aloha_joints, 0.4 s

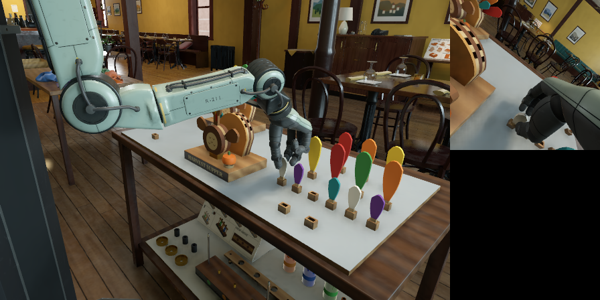R joints -19 0 101 15 -68 -25, 517 217 86, 0 0 -100, 74 67 0, 24, tips 20 35 148, 30 77 150, 8 78 149, -13 49 79. Torso joints 698. Base. Camera 370 -538 420, -2 93 -38, 100 2 1
[-0.324, 0.000, 1.771, 0.263, -1.183, -0.437, 0.21, 0.020, 0.035, 0.148, 0.030, 0.077, 0.150, 0.008, 0.078, 0.149, -0.013, 0.049, 0.079, 0.698, 0.000, 0.000, 0.000]

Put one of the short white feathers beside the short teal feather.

[-0.324, -0.001, 1.772, 0.262, -1.183, -0.436, 0.13, 0.020, 0.040, 0.148, 0.030, 0.073, 0.150, 0.009, 0.074, 0.149, -0.013, 0.049, 0.079, 0.698, 0.000, 0.000, 0.000]
